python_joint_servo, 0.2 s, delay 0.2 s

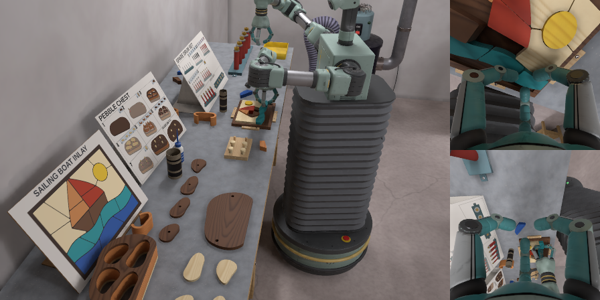R joints 123 69 -91 118 -120 142 46, 356 -360 225, 0 0 -100, -67 74 0, 34, tips 0 -25 133, 22 12 133, -22 13 133. L joints 95 4 -96 112 -117 99 34, 350 -60 29, -2 0 -100, 72 -69 -1, 28, tips 0 23 133, 18 -10 132, -19 -11 133. Torso joints 326. Base. Camera 582 1763 981, -2 -83 -55, -100 2 0
right.servo_j([2.147, 1.203, -1.595, 2.053, -2.100, 2.471, 0.798])
right.gripper.move(0.034)
right.move_thumb(0.000, -0.025, 0.133)
right.move_index(0.022, 0.012, 0.133)
right.move_middle(-0.022, 0.013, 0.133)
left.servo_j([1.664, 0.075, -1.680, 1.963, -2.038, 1.725, 0.586])
left.gripper.move(0.028)
left.move_thumb(0.000, 0.023, 0.133)
left.move_index(0.018, -0.010, 0.132)
left.move_middle(-0.019, -0.011, 0.133)
torso.move(0.326)
base.move(0.000, 0.000, 0.000)

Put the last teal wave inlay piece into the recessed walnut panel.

right.move_thumb(0.000, -0.026, 0.132)
left.servo_j([1.660, 0.072, -1.684, 1.957, -2.041, 1.722, 0.584])
left.gripper.move(0.013)
left.move_thumb(0.000, 0.020, 0.131)
left.move_index(0.016, -0.009, 0.131)
left.move_middle(-0.016, -0.007, 0.131)
